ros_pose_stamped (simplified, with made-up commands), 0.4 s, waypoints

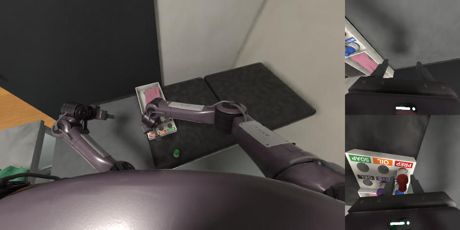R 452 134 79, 22 14 -97, -55 83 -1, 43. L 482 390 173, 42 -4 -91, 9 100 0, 78. Base. Camera 124 3 779, 52 0 -85, 1 -100 0
right_pose: {position: {x: 0.4518, y: 0.1342, z: 0.0788}, orientation: {x: -0.287, y: 0.949, z: 0.035, w: 0.128}}
right_gripper: {position: 0.0428}
left_pose: {position: {x: 0.4816, y: 0.3899, z: 0.1732}, orientation: {x: 0.042, y: 0.976, z: -0.011, w: 0.215}}
left_gripper: {position: 0.0782}
base: {forward: 0.0000, left: 0.0000, turn_left: 0.000}

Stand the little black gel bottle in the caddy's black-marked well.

right_pose: {position: {x: 0.4532, y: 0.1293, z: 0.1198}, orientation: {x: -0.282, y: 0.950, z: 0.034, w: 0.128}}
left_pose: {position: {x: 0.4816, y: 0.3899, z: 0.1731}, orientation: {x: 0.042, y: 0.976, z: -0.011, w: 0.215}}
base: {forward: 0.0001, left: -0.0001, turn_left: 0.000}
